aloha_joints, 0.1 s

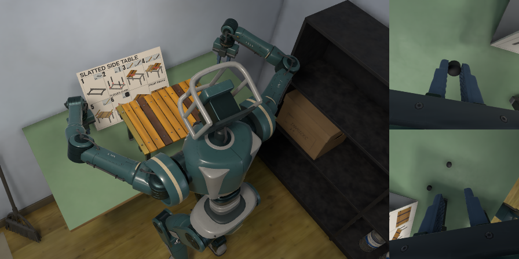R joints 104 73 -86 99 -83 106 92, 421 -408 273, 1 0 -100, -91 -41 0, 32. L joints 93 31 -115 59 -75 72 19, 592 267 75, 0 0 -100, -11 -99 0, 19. Torso joints 371. Base. Camera -384 540 1416, 41 -42 -81, -64 -77 7
[1.624, 0.538, -2.005, 1.034, -1.314, 1.250, 0.332, 0.17, 1.813, 1.277, -1.501, 1.728, -1.454, 1.853, 1.614, 0.29, 0.371, 0.000, 0.000, 0.000]

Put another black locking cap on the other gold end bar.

[1.742, 0.573, -1.987, 1.184, -1.306, 1.338, 0.433, 0.00, 1.813, 1.278, -1.501, 1.728, -1.454, 1.853, 1.614, 0.29, 0.371, 0.000, 0.000, 0.000]
